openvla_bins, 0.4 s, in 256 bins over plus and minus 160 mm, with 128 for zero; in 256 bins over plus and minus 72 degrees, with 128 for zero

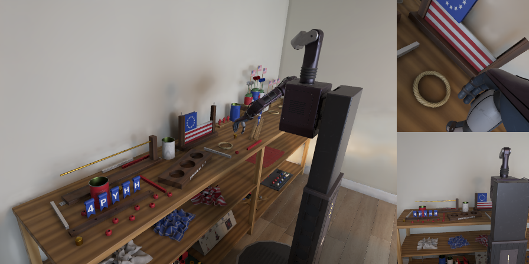R 260 -3 1625, -3 93 36, -80 -24 54, 36, tips 12 15 104, 18 63 105, 4 63 105, -10 64 102, -23 66 92. Base. Camera 701, 3 -93 -37

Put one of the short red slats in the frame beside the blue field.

128 128 128 128 128 128 115 128 128 128 128 128 128 128 128 128 128 128 128 128 128 128 111 67 128
